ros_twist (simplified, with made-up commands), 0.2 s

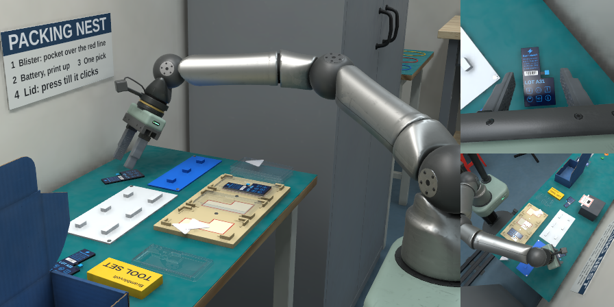R 744 -33 44, 30 44 -85, 83 -56 0, 59. Camera -36 1035 527, 41 -85 -34, -90 -44 1

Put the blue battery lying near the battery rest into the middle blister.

twist: {linear: {x: 0.000, y: 0.000, z: -0.081}, angular: {x: 0.02, y: -0.03, z: -0.04}}
gripper: {position: 0.059}
